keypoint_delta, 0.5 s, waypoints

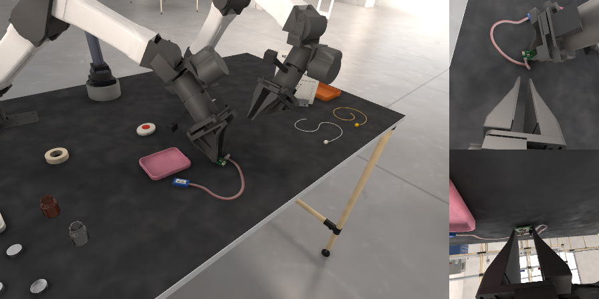R 10 401 526, 60 73 -33, 45 4 89, 24. L 91 305 563, -45 80 -39, -67 -2 74, 14. Camera 418, 5 59 81, 100 -8 0

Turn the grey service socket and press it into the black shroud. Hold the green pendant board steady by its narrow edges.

R493499470528501547501501546 L500500500503500496497500503
